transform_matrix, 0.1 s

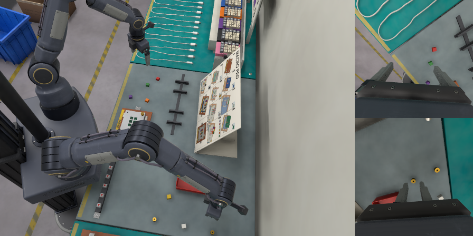R 513 -497 853, -1 1 -100, -69 -72 0, 30. L 478 297 927, 1 0 -100, 34 -94 0, 110. Base. Camera 269 -674 1912, 21 49 -85, 93 -37 2
right matrix: 0.724 -0.690 -0.012 0.513 -0.690 -0.724 0.006 -0.497 -0.013 0.004 -1.000 0.853; gripper: 0.030
left matrix: 0.942 0.336 0.006 0.478 0.336 -0.942 -0.002 0.297 0.005 0.004 -1.000 0.927; gripper: 0.110
base: 0.000 0.000 0.000

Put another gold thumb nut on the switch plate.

right matrix: 0.722 -0.692 -0.007 0.513 -0.692 -0.722 0.003 -0.496 -0.007 0.003 -1.000 0.846
left matrix: 0.942 0.336 0.006 0.477 0.336 -0.942 -0.002 0.298 0.005 0.004 -1.000 0.927
base: 0.000 0.000 0.001
